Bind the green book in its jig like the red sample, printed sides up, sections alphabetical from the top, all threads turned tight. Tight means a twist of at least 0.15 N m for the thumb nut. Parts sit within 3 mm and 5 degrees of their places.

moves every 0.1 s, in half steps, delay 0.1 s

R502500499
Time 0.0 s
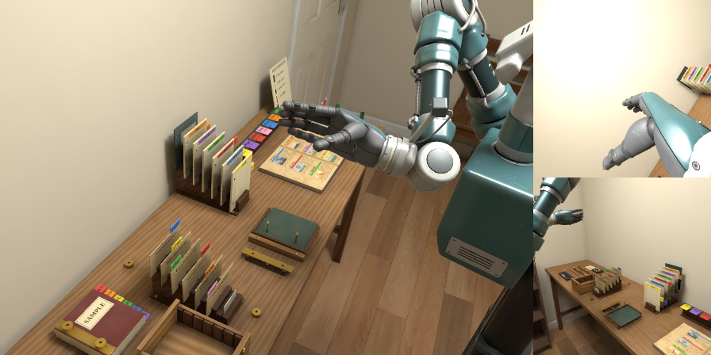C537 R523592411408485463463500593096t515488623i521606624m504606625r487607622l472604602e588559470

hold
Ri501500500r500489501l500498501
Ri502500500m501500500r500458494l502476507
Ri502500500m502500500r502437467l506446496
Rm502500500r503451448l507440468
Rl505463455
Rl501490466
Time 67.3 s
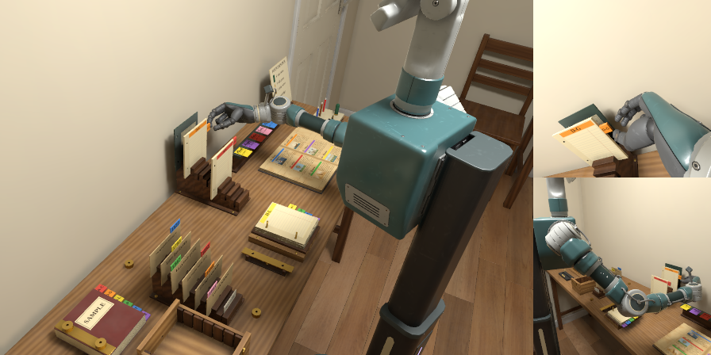C537 R475689570431532435429487569013t515533624i524561625m506560625r490540566l478540559e590674534

hold
hold
hold
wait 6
R495494485
R491492474
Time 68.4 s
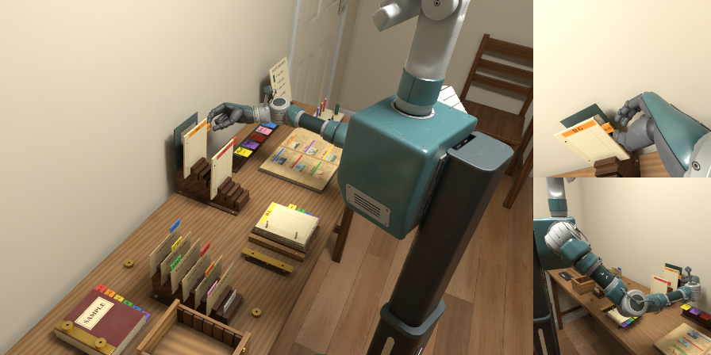C537 R475689570431532435429487569013t515533624i524561625m506560625r490540566l478540559e590674534

R486494464500502500500e506504499
R485496465
R485498465
R485498467t500502500i500497500m500498500
R490500472t500504500i500495500m500496500
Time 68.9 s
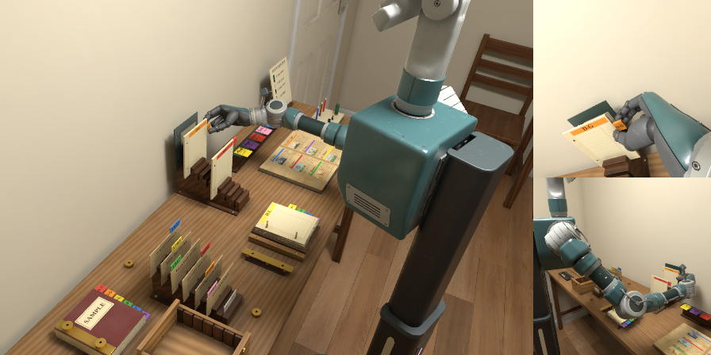C537 R472688563431532435429487570013t515533624i524561625m506560625r490540566l478540559e592676533

R493498479t500504500i500495500m500496500
R497498488t500504500i500495500m500496500
Rt500504500i500495500m500496500
Rt500499500m500495500
Rt500505498i499498499m500499499r500500499
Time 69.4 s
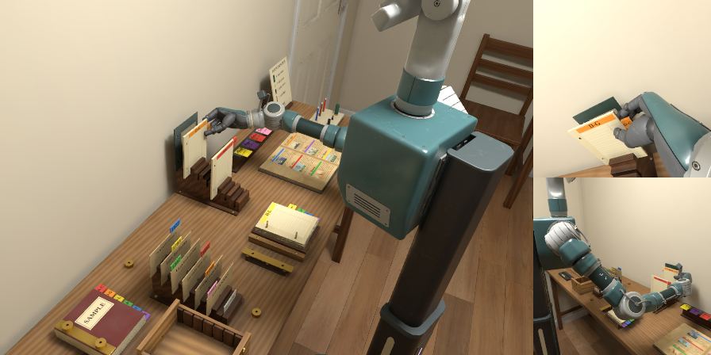C537 R470688559431532435429487570003t515537625i524555626m506555625r490540566l478540559e592676532

Rt501511496i498496498m499497498r500500497l500500498
Rt501517494i498495497m499496497
Rt501514495r500500497l501501497
R499496498499498498500i499493497m500494497r500500497
R499490498498492496500r500500497l501501498
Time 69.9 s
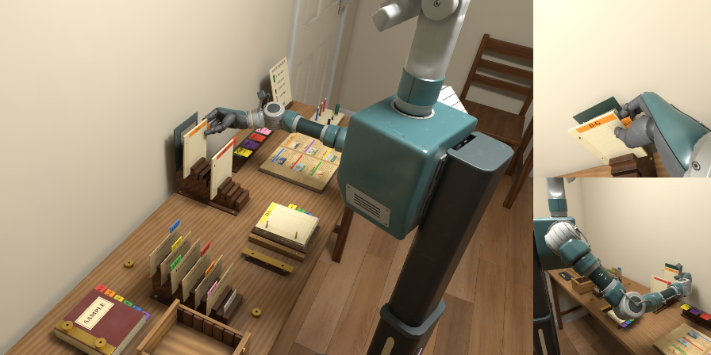C537 R470688559431532435429487570001t515539624i523555625m506555625r490540563l479540557e592676532

R500478500498486496500r500500497l500500498
R498466501498480495500
R501452497497476493500r500500497l500500498
R507440495497478493500
R518432492499478492500r499501498l500501498
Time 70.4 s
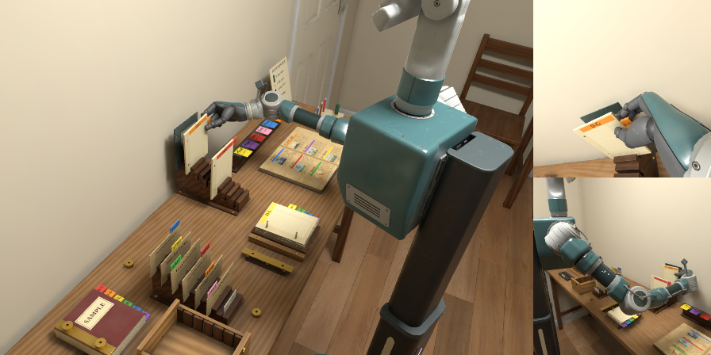C537 R470682559441533426420492560001t515539624i524554625m506555625r491540559l479541554e588671536

R525424487497474488500
R532420484493476484500
R537422475488484477500t502513496r500502499l500500499e521448539
R544426470486494469500
R549428467485500465500
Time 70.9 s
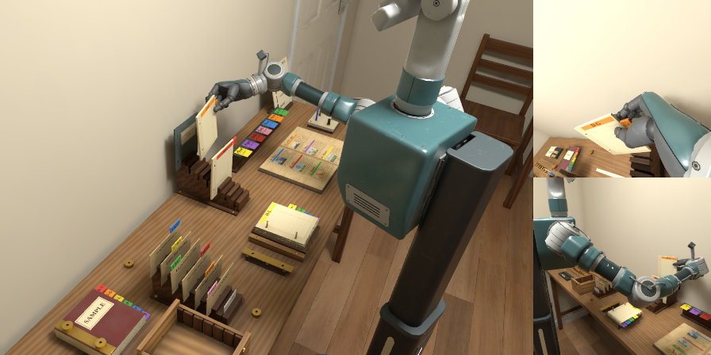C537 R477664555460534415410505544001t515539624i524554625m506555625r490541557l478542552e589660545

R550436465484502463500
R548448466484502463500
R546466466484502463500
R546484466484502463500
R548506466484502463500
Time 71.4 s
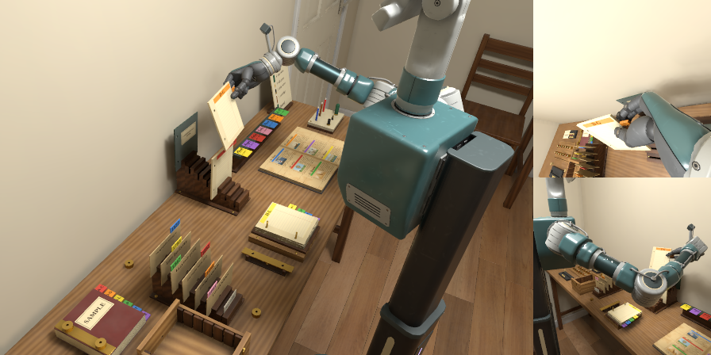C537 R489651548469534411416535542000t515539624i524554625m506555625r490542556l478541551e600649552

R550524465484502463500
R549546463484502463500
R549562463485502465500
R549572463485500465500
R550574465486500463500
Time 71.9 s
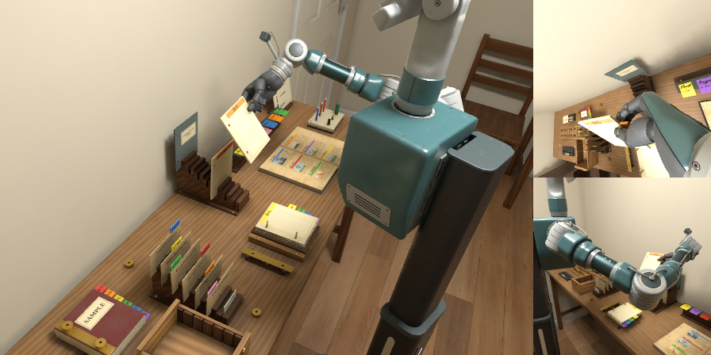C537 R501656539477529407433565537000t515538624i524553625m506554625r490542556l478541551e608647553

R550576465486502463500e523506497
R550576465486502463500e523506497
R549576463484502463500t503514495r500501499
R549574463485502465500
R549574463485502465500
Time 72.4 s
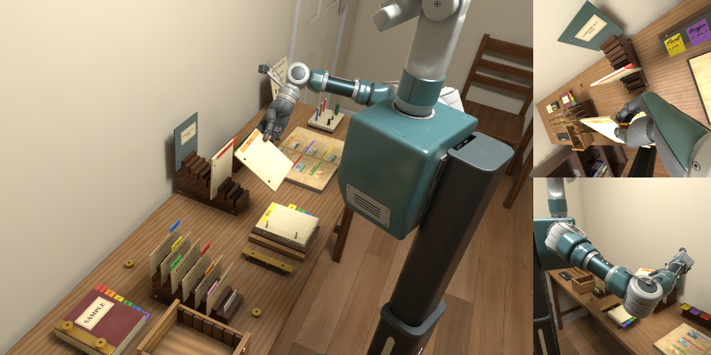C537 R515677530484522404461588526000t515538624i524553625m506554624r490543556l478541551e614650551

R550574465484502463500
R550576465486502463500
R550576465486502463500
R546574466485500467500
R537570470488500473500
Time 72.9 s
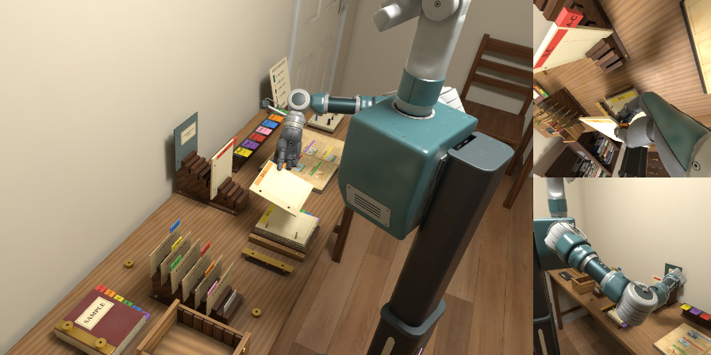C537 R526694522487514402488598515001t515538624i524553625m506554624r490543556l478541551e617654549

R523558479492500482500
R512542488
R505524496i498495499
R501510497
hold
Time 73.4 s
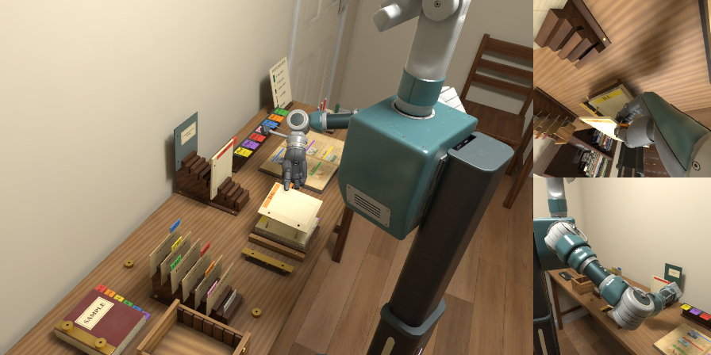C537 R533709518488508401505600507001t515538624i524553625m506554624r490543556l478541551e617659546

R499500498502500499500
hold
hold
hold
R498502496498502501500
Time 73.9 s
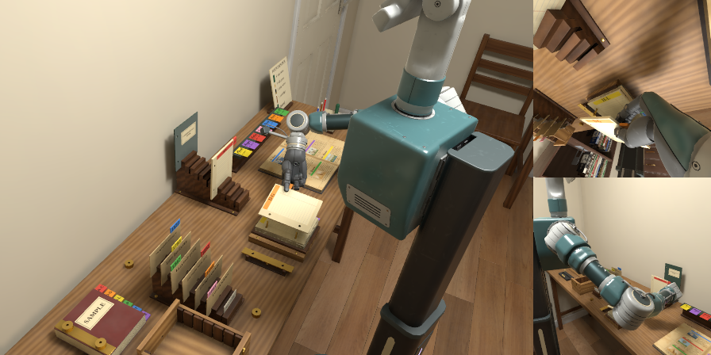C537 R533709518489509401505600508001t515538624i523553626m506554624r490543556l478541551e617659546

R498506496497502499500
R501514497495504498500
R501520497494504496500
R501524497496504495500
R500522496500504496500
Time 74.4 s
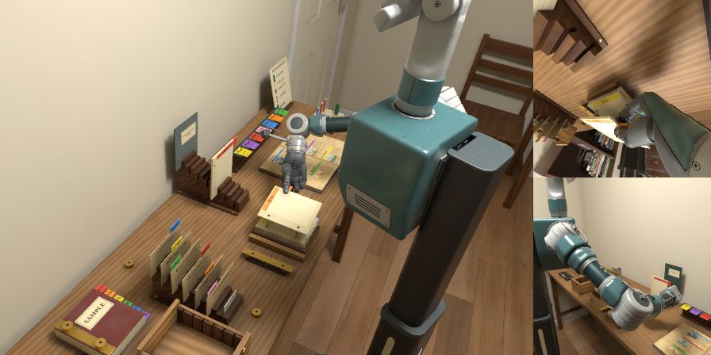C537 R533712518486506401507600505001t515538624i523553626m506554624r490543556l478541551e616661545

R500516496505502496500
R500510496507500495500
R498504496
hold
hold
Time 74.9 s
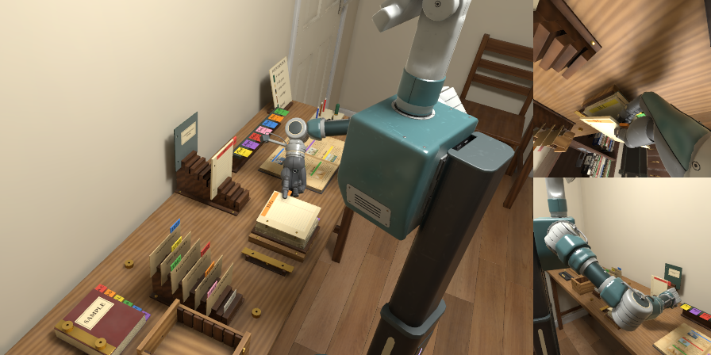C537 R533716518485508401510599507001t515538624i523553626m506554624r490543556l478541551e615662545

hold
hold
R501498497504500500500
R501500497510500502500e505488507
R499500498519500503500
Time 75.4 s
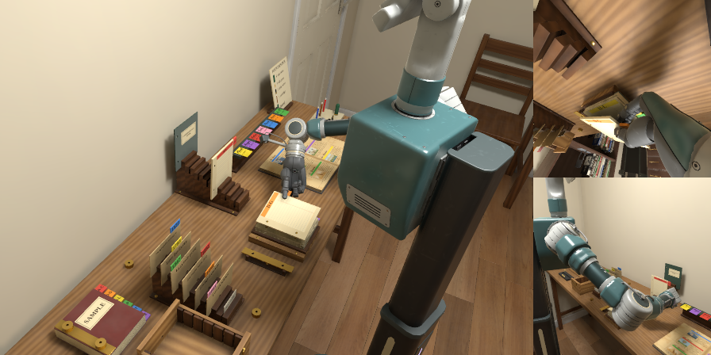C537 R533716517485509402510599508001t515538624i523553626m506554624r490543556l478541551e615661545

R498500496528498503500
R498500496532498503500
R500502496532498503500
R501502497532498503500
R498502496532496503500
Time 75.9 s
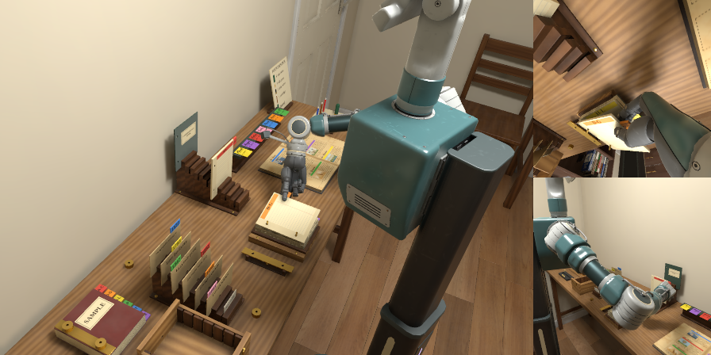C537 R533717517486528405508596527000t515539624i523554626m506554624r490543556l478541551e618657547

R498502496525498502500
R500500496516500502500
R501500497
Rt501513495i499492497
hold
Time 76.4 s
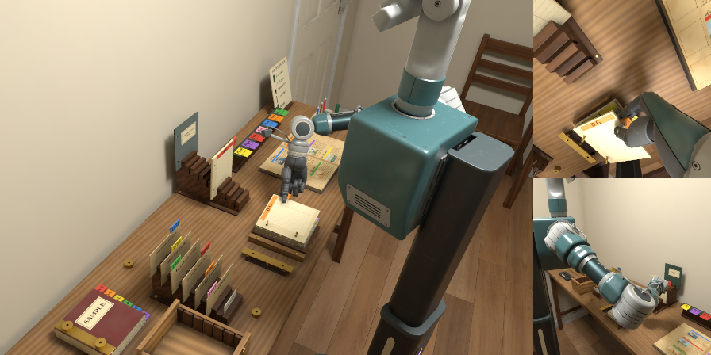C537 R533718517486547413506588546000t516539624i523555626m506554625r490543556l478541551e620655548

hold
hold
R501502497502498499500t501510497i499494498m499496499
R501504497t500503499i500498499m500499499
Rt500499500i500501500m500500499
Rt500499500m500501500
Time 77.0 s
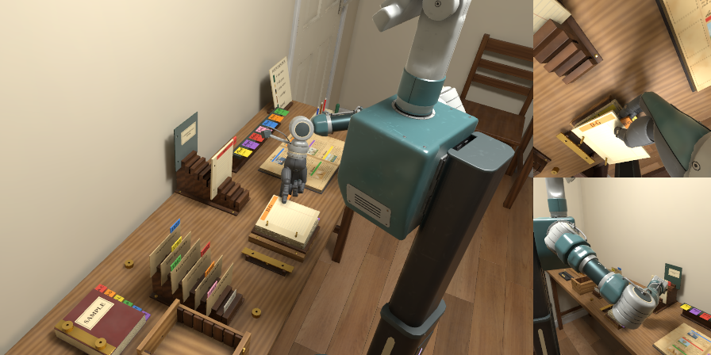C537 R533719517487547413505588547002t516539624i524556626m506555625r490543556l478541551e619655548

Rt500498500i499502500m500502500
Rt500498500i499502500m500502500
Rt500496500i500504500m500504500
Rt500498500
R499500498
hold
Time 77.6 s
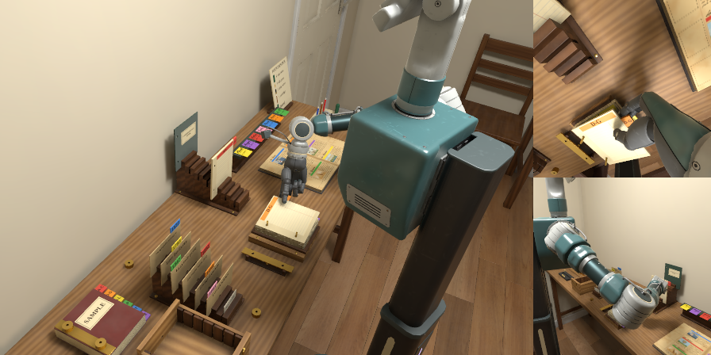C537 R533719517487547413505588547011t515534624i524561626m506560625r490543556l478541551e619656548

hold
hold
R503500501
R505500507
R509500516
R512502521
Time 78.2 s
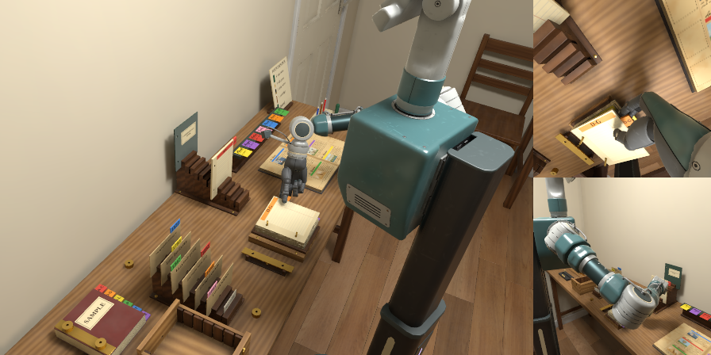C537 R533719518487547413505588547011t515534624i524561626m506561625r490543556l478541551e619655548

R514508531501500502500
R511510539501500506500
R488490547505494526500
R459466551509486546500
R442452552513482560500m500499500r500499501l500500501
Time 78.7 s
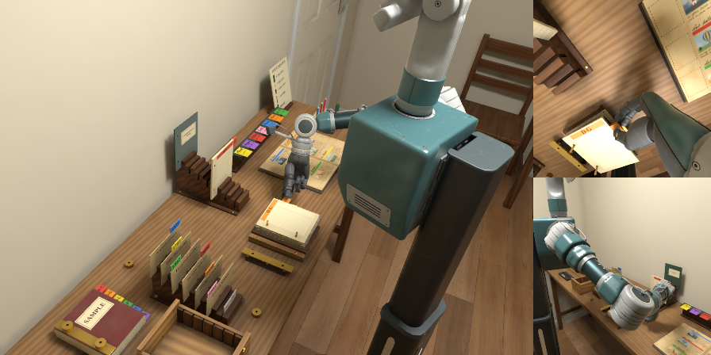C537 R535721526486547413503588547011t515534624i524561626m506561625r490543556l478541551e623654548

R438452553515482563500t500499500i500501499m501500500r500498504l500500503
R441456554515484563500i500500499m500501500l500499503
R441462554513484564500m500501500r500499506l501498505
R438470553513482564500t500499500r500499505l501499503
R438478552513482564500r500499504l500500503
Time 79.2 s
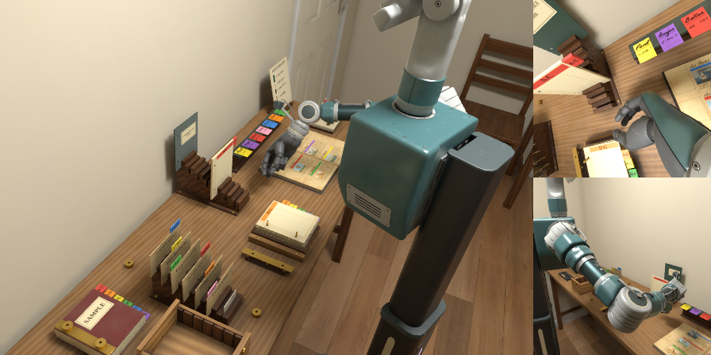C537 R521710540475547415453570553012t515534624i524561625m507561625r490541559l478541554e624656547

R438484552513484564500r500500502l500500502
R439490551515484563500r500500502
R439494551515482563500l500500501
R441496546513482560500l500500501
R448498521509488546500r500500501
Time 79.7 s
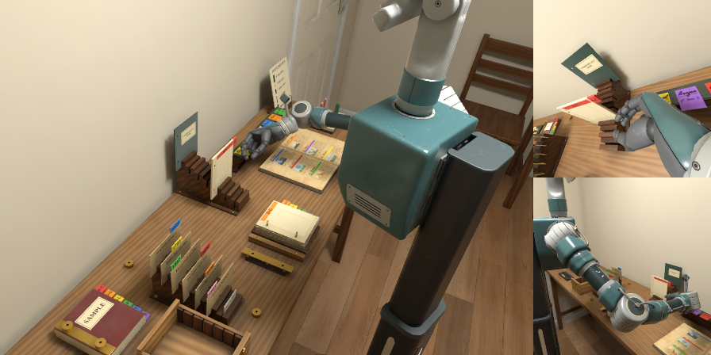C537 R504705556463539416415522548013t515533624i524561625m506561625r490540565l478540558e610668541

R458498494508492529500
R474500476506496513500e475504493
R486498473502500505500l501499501
hold
R499498492
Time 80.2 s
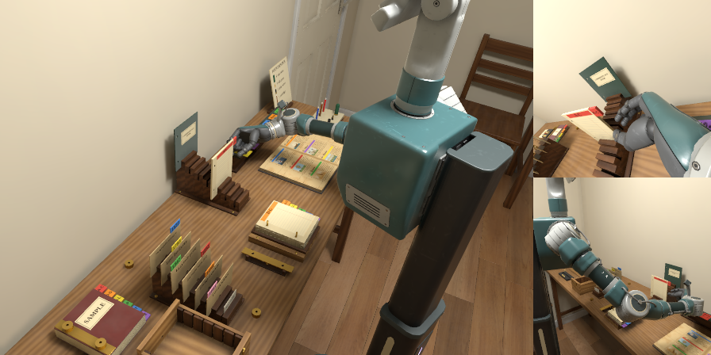C537 R494705556460534415409499542013t515533624i524561625m506561625r490540566l478539559e597672537

hold
hold
hold
R493498484
R488496473501500497500
R483496462
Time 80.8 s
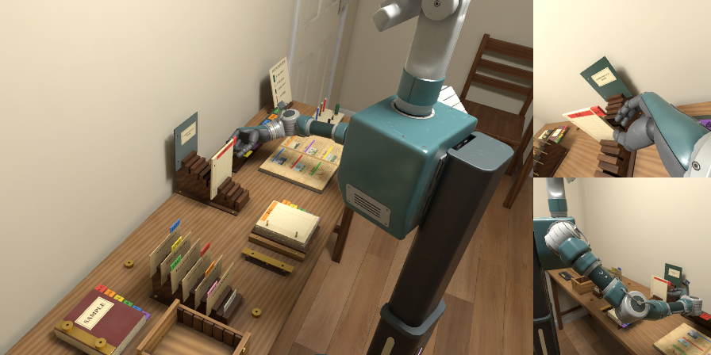C537 R494704555459534415410498543013t515533624i524561625m506561625r490540566l479539560e598673537

R484496463t500502500i500497500m500497500
R486498469t500504500i500495500m500495500
R490500478i500495500m500495500
Rt500504500i500495500m500495500
R499500494t500504500i500495500m500495500
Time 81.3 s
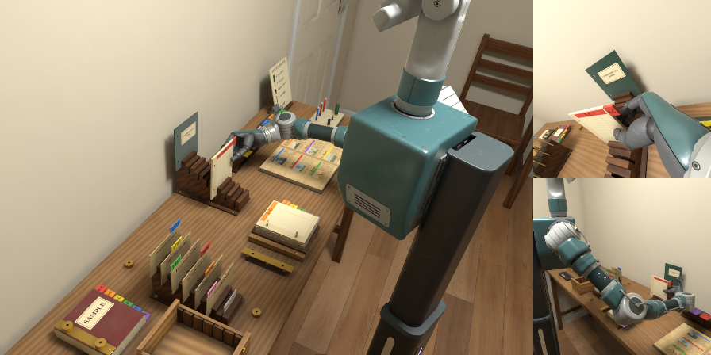C537 R490704548460534415410499543006t515536624i524557625m506557625r490540566l479539560e599674535

Rt499500500m500497500
Rt500505498i499498498m500498498r500500499l500500499
Rt501511496i498497498m499496497r500500497l500500497
Rt502515495i498496498m499495497l501500497
Ri499494498r500500497
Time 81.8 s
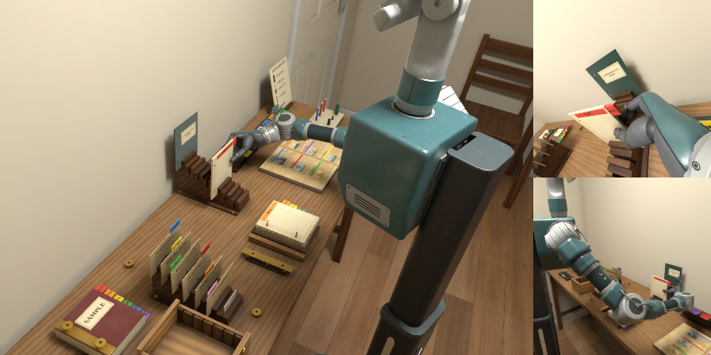C537 R490704548460534415410499543001t515538624i524554625m506554625r490540565l479539559e599675535

R501492497m500494497r500500497l501501497
R501484497t501512496r500500497
R501468497r500500497l500500498
R501450497r500500497l500500498
R504446494497500493500
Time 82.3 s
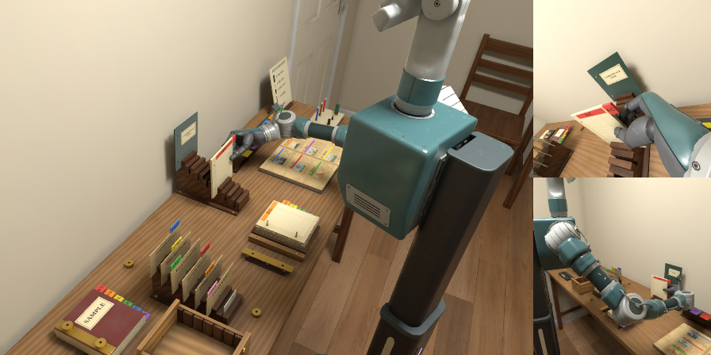C537 R490702548460534415410499543000t515538624i524554625m507554625r491540560l479540554e600674536

R509458491492502482500
R517476488488502473500r499501498l500501499
R520486485485502467500e522462530
R521492484484502463500
R521492484486502463500r500501499l500501499
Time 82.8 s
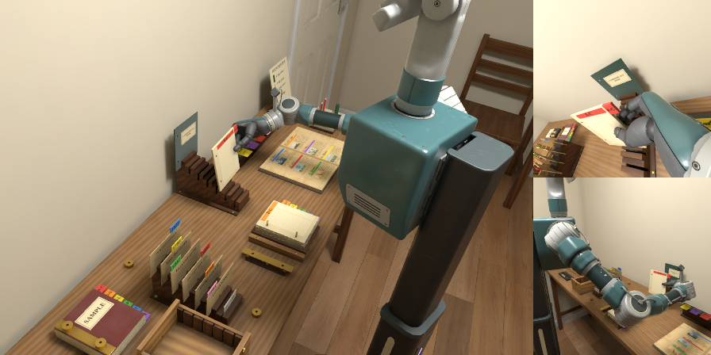C537 R493693545465534413411518543000t515538624i524554625m507554625r490541557l479540552e606667542

R521492484486502463500
R521492482486502463500
R523492483484502463500r500502499
R524494481485502465500
R528496479485502465500
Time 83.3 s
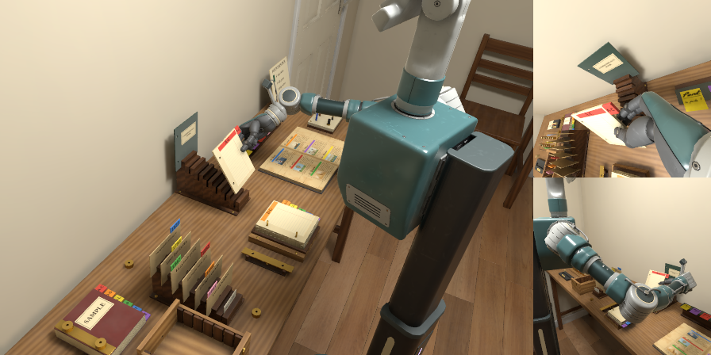C537 R498691542473533410422547541000t515538624i524554625m507554625r490541557l478541551e608659547

R532502477484502463500
R534504474484502463500
R540508471486502463500
R545512467486502463500
R550516465484502463500e516484506
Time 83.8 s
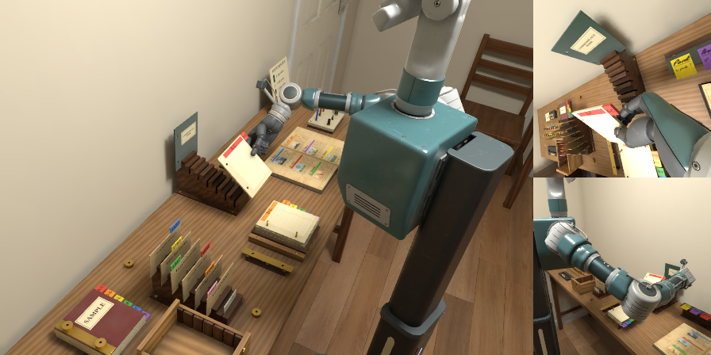C537 R507692536481526405444577533001t515538624i524554625m507554625r490543556l478541551e610654550

R555522461484502463500
R558522459485502465500
R561526455485502465500
R563528455485502465500
R565530454486500463500
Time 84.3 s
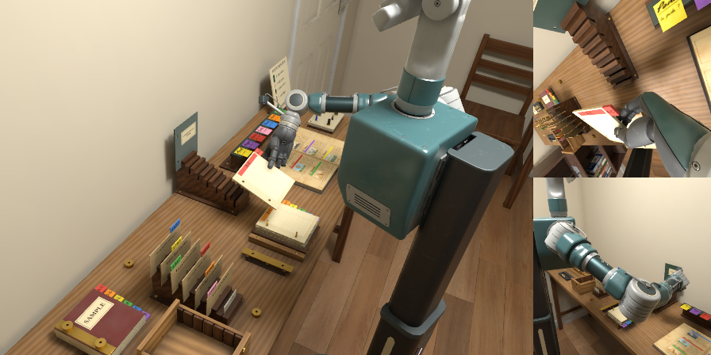C537 R521697527485518403472594522001t515538624i524554625m507554625r490543556l478541551e616652550

R565530454484500463500
R560532458485502467500
R550536465488502473500
R533534475492500482500
R515532485496500491500
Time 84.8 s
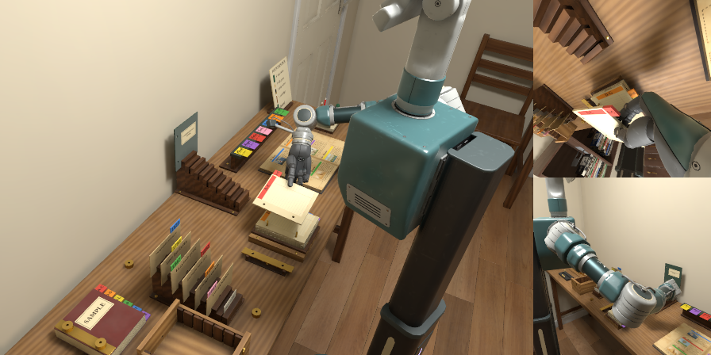C537 R536705516488510401501600510001t515538624i524554625m507554625r490543556l478541551e622653549

R504522494
R501512497t502513495m499495498
hold
hold
hold
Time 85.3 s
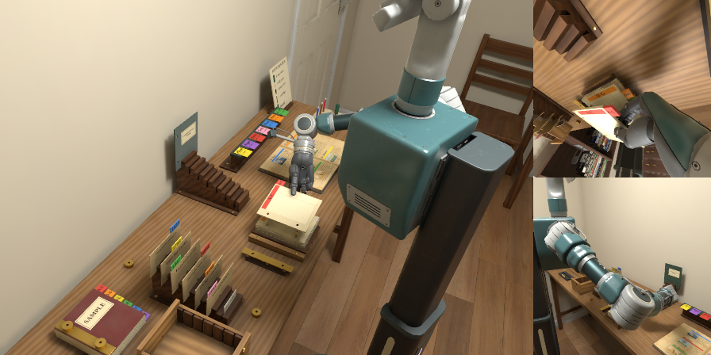C537 R538710515488508401505600508001t516538624i524554625m506554625r490543556l478541551e621655548

hold
R498504496498498501500
R500512496496498502500
R499518494496498502500
R501520493499498503500
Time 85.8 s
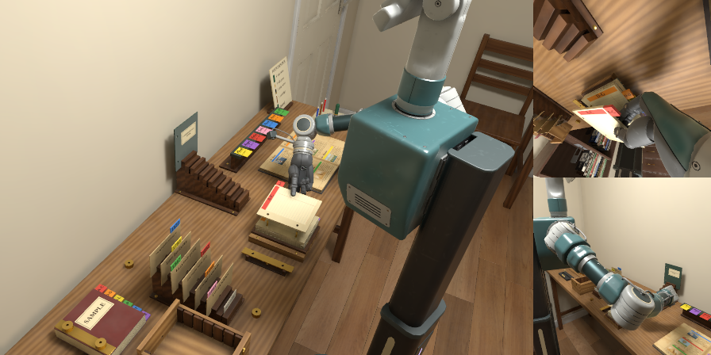C537 R538711515489507401504600506001t516538624i524554625m506554625r490543556l478541551e621655547

R499514494504498500500
R499508494510498498500
R498502496511500495500
R500502496507500497500
R501500497504500498500
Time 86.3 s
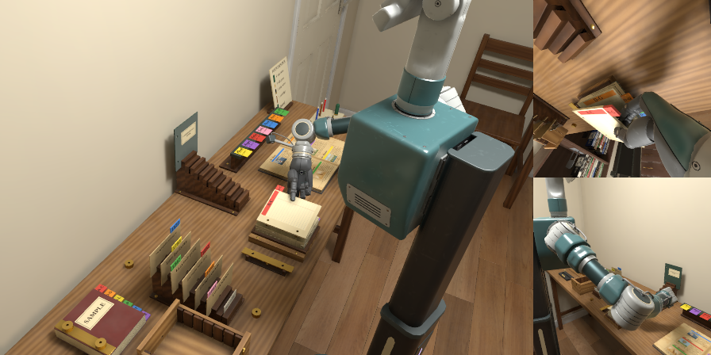C537 R538715514490511401505599511001t516538624i524554625m506554625r490543556l478541551e620656547

hold
R499498498
hold
hold
R498498496506500499500e501488506
